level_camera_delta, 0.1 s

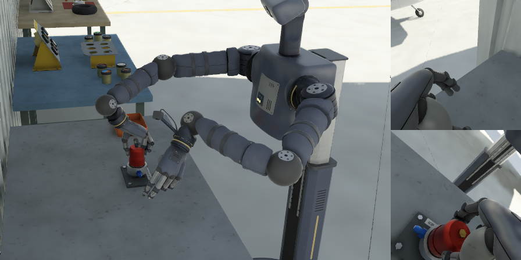R -180 857 1658, 0 100 0, 95 0 32, 45, tips 15 18 124, 24 78 125, 6 78 125, -10 40 62, -21 39 56. L -101 778 1286, -49 87 3, 7 0 100, 61, tips 15 -9 124, 24 -85 125, 7 -85 125, -10 -41 66, -21 -39 60. Base. Camera 962, 2 42 91, 100 -4 0

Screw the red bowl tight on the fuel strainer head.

R500499501500524500485t505545482i498475494m500477492r500500497l500500498 L501500501t500500500i500500500m500500500r500500500l500500500 B500500500
